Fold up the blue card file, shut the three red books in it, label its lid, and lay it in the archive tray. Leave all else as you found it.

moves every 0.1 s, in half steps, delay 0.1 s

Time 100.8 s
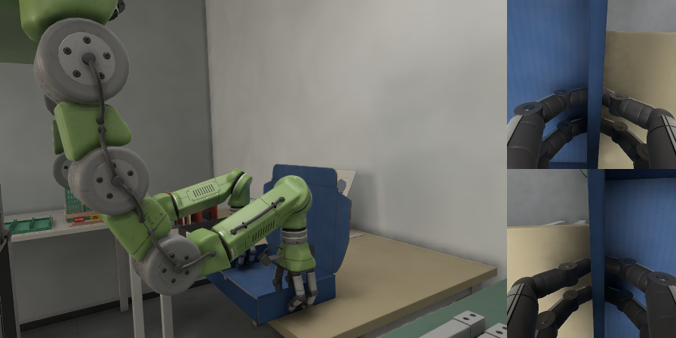C504 R522592443500600500451500587004t518495639i518515642m482515642r482496644e461548400 L488592515500600501450499587003t518511643i518492641m482492641r482511643e418539483

R496500510 B530551500
B530551500
Rm500483494 B528547500
B524540500
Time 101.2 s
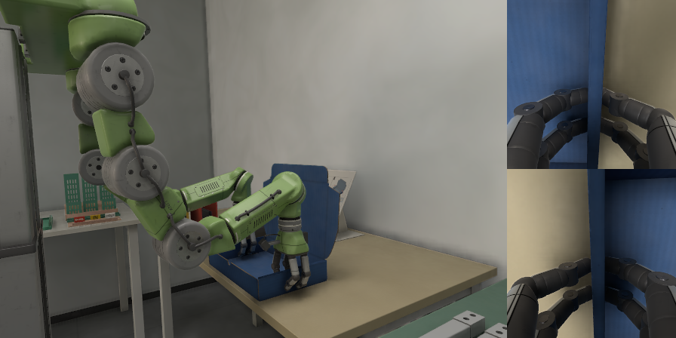C504 R522592470500600499451501587004t518495639i518515642m482515642r482496644e461548426 L488593542500600500450500587003t518511643i518492641m482492641r482511643e419539509

Ri500483494 Lt500479487i500519491m500518492r500467477 B518530501
Rt500509494r500537469 B512519500
hold
hold
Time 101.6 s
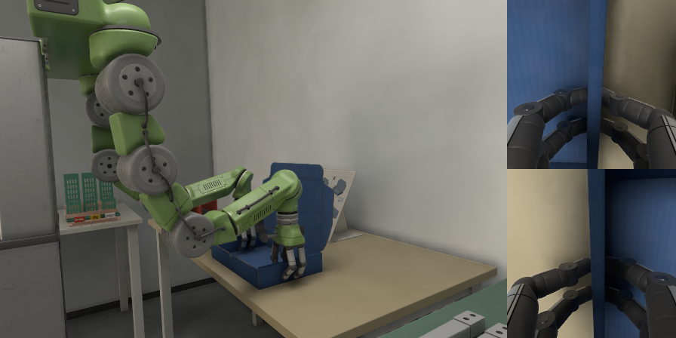C504 R522592481500600499451501587004t518495639i518515642m482516642r482497644e461548436 L488593553500600500450500587004t518511643i518492642m482492641r482511643e419539519

hold
hold
hold
hold
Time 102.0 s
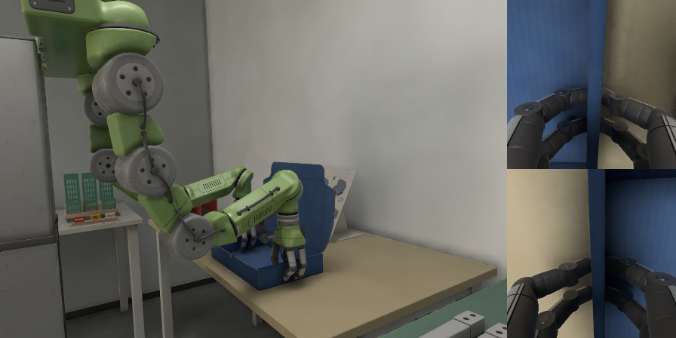C504 R522592479500600499451500587004t518495639i518515642m482516642r482496644e462548436 L488592551500600501450499587004t518511643i518492642m482492641r482511643e419539519

Lr500466476
Rr500537468
hold
hold
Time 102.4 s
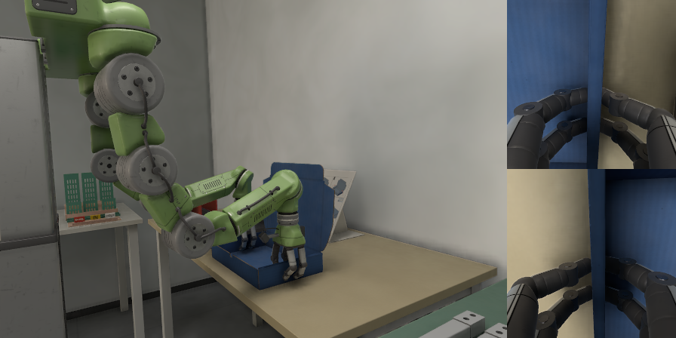C504 R522592480500600499451501587004t518495639i518515642m482516642r482497644e462548436 L488593552500600500450500587004t518511643i518492642m482492641r482511643e419539519

Rt500506496i500488496m500488496r500528480 Lt500484491i500513494m500512495r500475484
Rt500502499i500496499m500496499r500509495 Lt500495498i500504499m500504499r500492497
Rt500499500i500501500m500501500r500499500 Lt500501500i500499500m500499500r500501500
Rt500499500 Lt500501500i500499500r500501500
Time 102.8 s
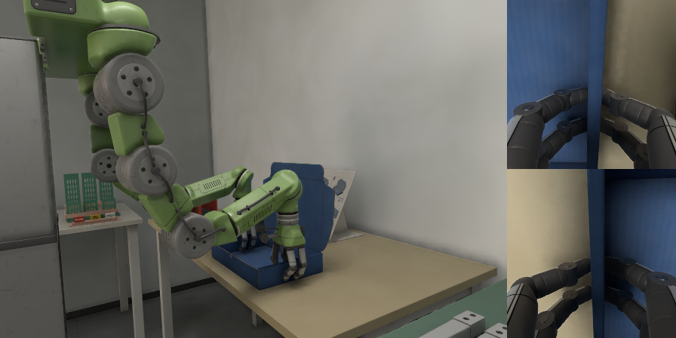C504 R522592480500600499451501587006t518494640i518516643m482516642r482494645e462548436 L488592552500600500450500587006t518513643i518491642m482491642r482513644e419539519

Rt500499499i500502500m500502500r500500499 Lt500501499i500498500m500498500r500501499
Rt500499499i500503500m500503500r500500499 Lt500501499i500497500m500497500r500500499
Rt500499500 Li500498500
Ri500501500m500501500
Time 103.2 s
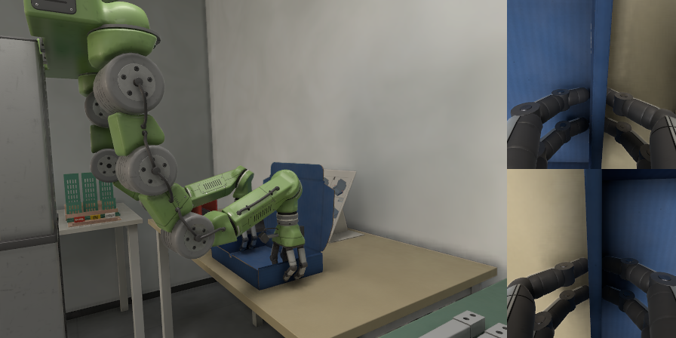C504 R522592480500600499450501587011t518491639i518518643m482519642r482492644e462548436 L488592552500600500450500587012t518516643i518489642m482489642r482516643e419539519

Ri500499500m500499500
Ri500497500m500497500 Lt500498499r500498499
Rt500501500i500497500m500496500r500502499
hold
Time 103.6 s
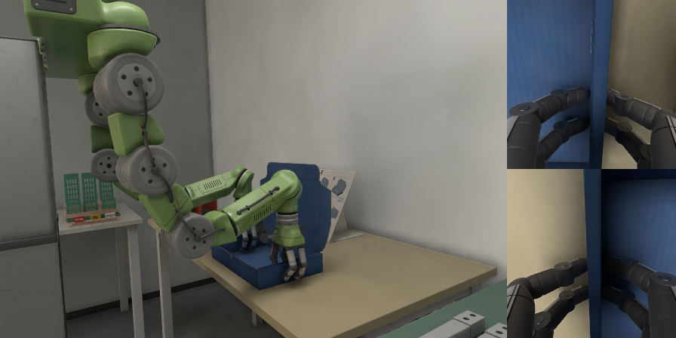C504 R522592480500600499450501587010t518491640i518517643m482517642r482492644e462548436 L489592552500600500450500587012t518516643i518488642m482488642r482516643e419539519

Lr500497499
R499498499i500499500r500503499 L499496499
R499490499t500501499m500498500e501490501 L499488499e501490501
R499474499e500474500 L499474499t500498500e501474501
R499458499e501460501 L499460499e501460501
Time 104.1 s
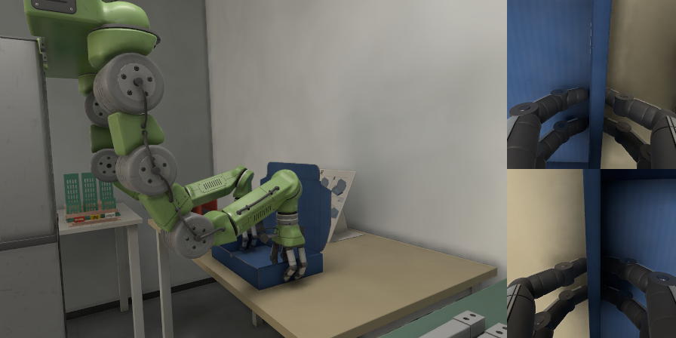C504 R522591480500600499450501587009t518491640i518516643m482516643r482491645e461545436 L489591552500600500450500587011t518515643i518488642m482488642r482515643e419536519

R497448500m500498499r500504498e503456503 L499448499e504454501
R497446500i500499500e503456503 L499446499e504454501
R499450499m500498499r500505498e503456503 L499450499e504456501
R500456500i500498500m500498499e501456501 L497456497e501458501
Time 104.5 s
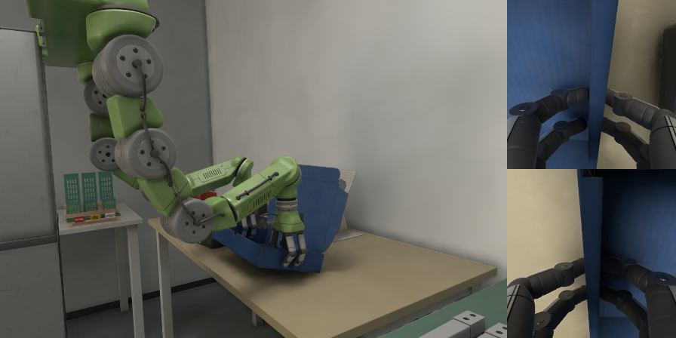C504 R522580480500600499450500587009t518491639i518516643m482515643r482491645e462536436 L489580552500600500450500587011t518515643i518488642m482488642r482515643e419526519

R500456500e501456501 L499456499t500499499e501456501
R497456500r500506498e501456501 L499458499r500498499e503456500
R497458500i500498499m500498499r500506497e500458500 L499458499e501456501
R499466499r500507497e499460499 L499466499e501460501
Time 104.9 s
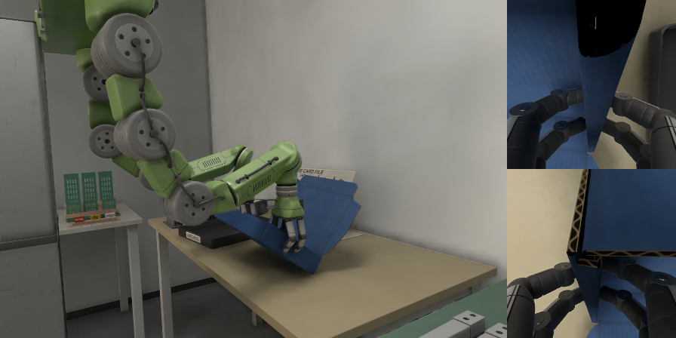C504 R522571480500600499450500587008t518491639i518516643m482515642r482491645e462526436 L489571552499600500450500587011t518515643i518488642m482488642r482514643e419517519

R499480499t500502499e499472499 L499480499t500498499e501474501
hold
Rr500508496 L499498499
Rt500501500 Lt500498499
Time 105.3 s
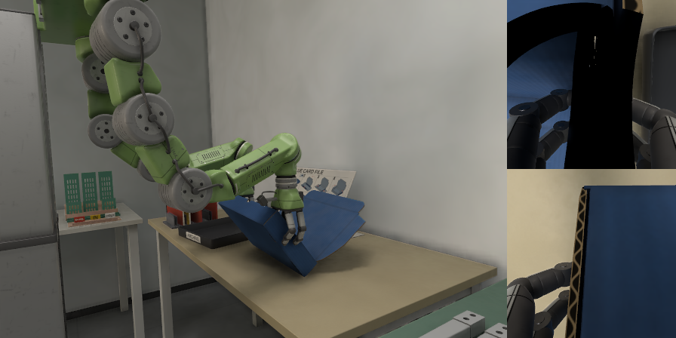C504 R522567480500600499450500587008t518492639i518516642m482514642r482491645e462523436 L488568552500600500450500587011t518515642i518488642m482488642r482514643e419514519

Lr500499500
Rr500508496
R496502499501500499500 L501502499
R496510499501502499500r500509495 L504508499500502500500t500497499
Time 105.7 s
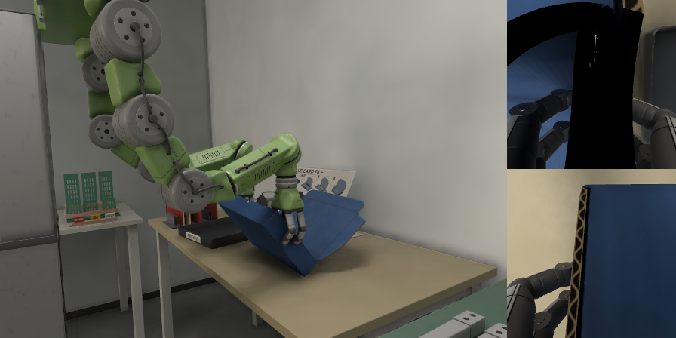C504 R522568480500600500450500587008t518492639i518516642m482514642r482491645e461523436 L489568552500600500450500587011t518515642i518488642m482488642r482514643e419514519

R491520494501502499500i500497500 L496518493
R481530488 L483526486
R476538485 L477532483499500499500
R476542488i500497499 L479536485t500496498
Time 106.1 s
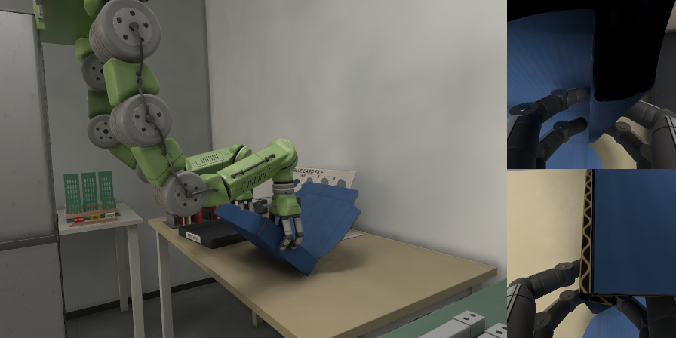C504 R519573478501600500451500587008t518492639i518516643m482515642r482493643e457525433 L486573550500600500451500587011t518515643i518488642m482488642r482515643e416516518

R484542493r500508498 L486542489
R491546497t500501499 L494544494
R500546503r500508498 L501544499t500496498
R507544507 L509542503
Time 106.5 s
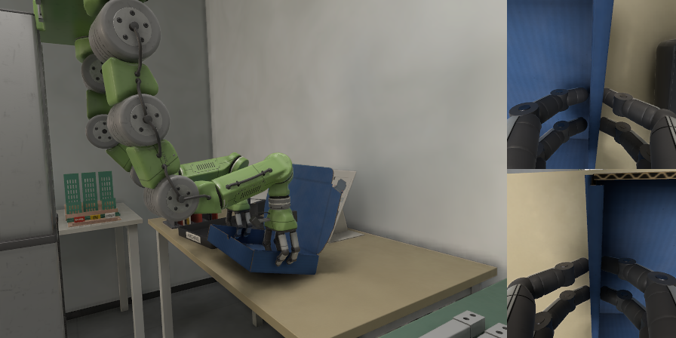C504 R517583477501600500451500587008t518492639i518515643m482515642r482493644e455526431 L485583549500600500451500587010t518515642i518488642m482488642r482515643e415518517

R514540511 L514540505
R516534510i500497498 L517532508
R516526510m500497500 L516524507
R511520508 L514516505t500496498
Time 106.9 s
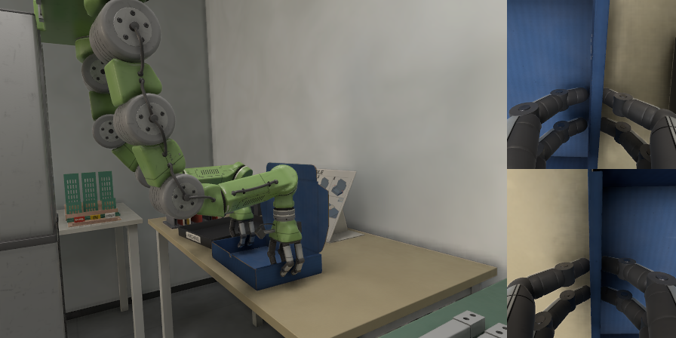C504 R521590479501600500451500587007t518492639i518515642m482515642r482493644e458525434 L488590551500600500451500587010t518514642i518488642m482488642r482514643e419518519

R509512506 L510510501r500499500
Rr500508497
Ri500498500
Rt500502499 Lt500496499
Rt500503499i500496500m500496499r500509497 Lt500497500
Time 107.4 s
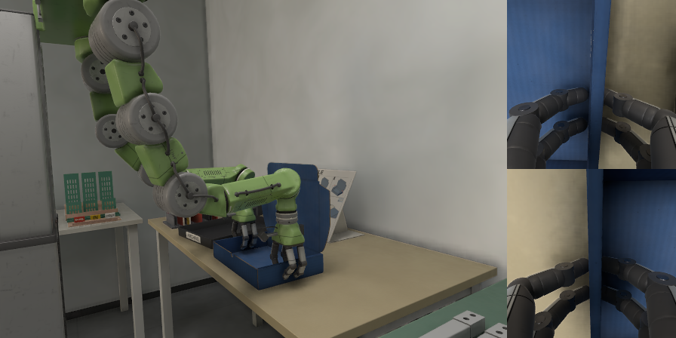C504 R522591480501600500451500587007t518492639i518515642m482514643r482493644e459525434 L489591552500600500451500587010t518514642i518488642m482488642r482515643e420518519

R499504501t500494502i500504501m500504501r500500499 Lt500506502i500489502m500490502r500509502
Rt500484506i500510504m500511503r500488501 Lt500511504i500486504m500487504r500513503
Rt500479507i500514504m500515504r500481501 Lt500514504i500486504m500486504r500515503
Rt500485505i500512503r500479502 Lt500511503i500491503m500491503r500508502
Ri500506501m500506501r500486501 Lt500505501i500495501m500494501
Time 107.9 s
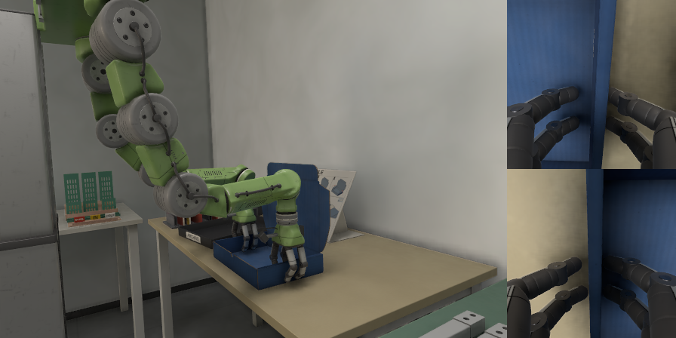C504 R522592480500600500451500587033t518476645i518525646m482525646r482481645e459525434 L490592551500600500451500587035t518526646i518475646m482476645r482527646e420518519

Rt500498501r500494501
Rr500498501 Li500498500
hold
hold
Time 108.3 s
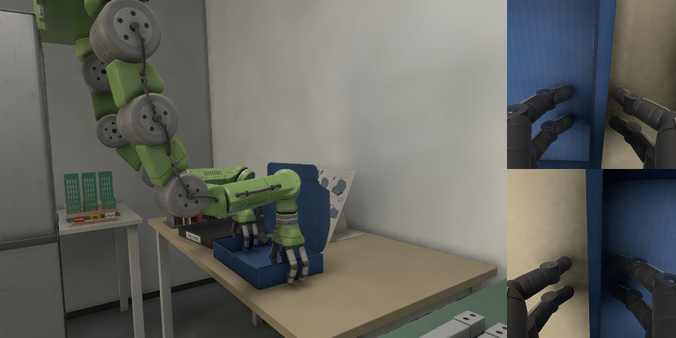C504 R522591480501600500451500587041t518471646i518528646m482529646r482471646e459525434 L489591551500600500451500587041t518529646i518472646m482471646r482529647e420518519

hold
R499496499 L499496499
R499476499 L499476499
R499456499 L497454500
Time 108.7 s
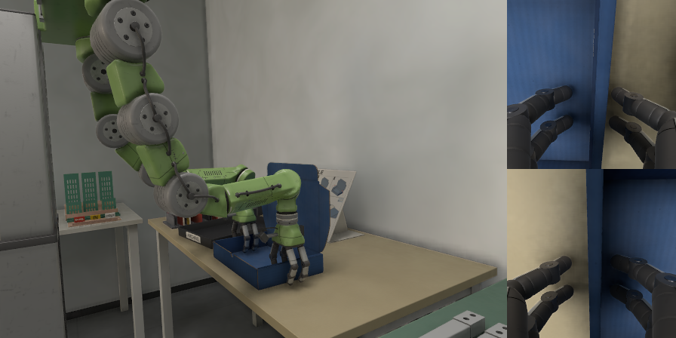C504 R522591480500600500451500587041t518471646i518528646m482529646r482471646e459525434 L489591551500600500451500587042t518529646i518471646m482471646r482529647e420518519

R499446499 L497446500
R497446497 L499446499
R499444499 L499446499
R500450500 L500450500
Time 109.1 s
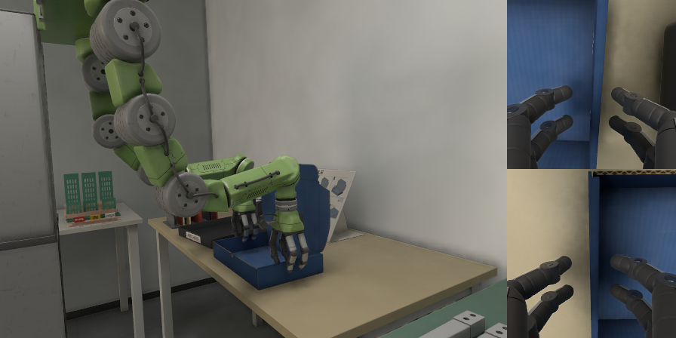C504 R522579480501600501451500587041t518471646i518528646m482529646r482471646e459524434 L489579551500600500451500587042t518529646i518471646m482471646r482529647e419516519

R500470500 L499470499
L499490499
R499498499
hold
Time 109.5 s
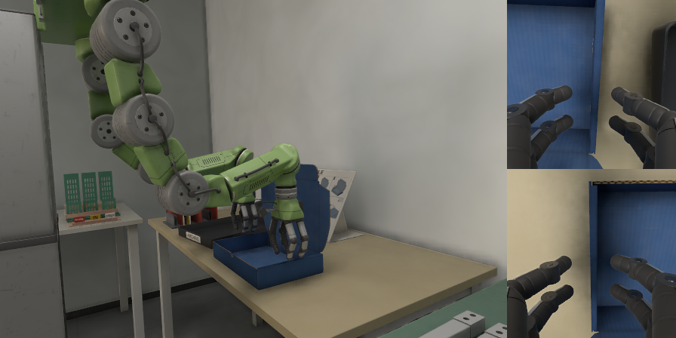C504 R522574480501600500451500587041t518471646i518528646m482529646r482471646e460524435 L489574551500600500451500587042t518529646i518471646m482471646r482529647e419515519

Rt500502500i500498500m500498500r500502500 Lt500498500i500502500m500502500r500497500
R500500500501500501500t500504500i500496500m500496500r500505500 L497500500t500496500i500505500m500504500r500495500
R500502500503502503500t500504500i500496500 L493500502499502499500r500495500
R501502499t500504500i500496500m500496500r500505500 L493502502497502497500t500496500i500505500m500504500r500495500
